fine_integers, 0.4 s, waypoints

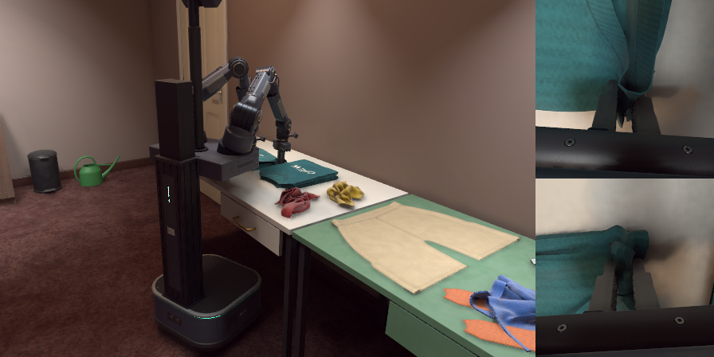R 529 -88 800, 3 7 -100, -35 -93 -7, 14. L 337 -12 801, 3 6 -100, -34 -94 -6, 12. Base. Camera -1346 -1326 1491, 77 54 -33, 58 -81 2
52887,-8805,80032,-30204,5492,-258,1398,33739,-1200,80091,-30311,5393,-255,1215,0,0,0

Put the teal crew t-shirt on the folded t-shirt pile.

53008,-8363,79786,-30237,5504,-192,566,33885,-653,79840,-30322,5391,-121,549,5,16,0
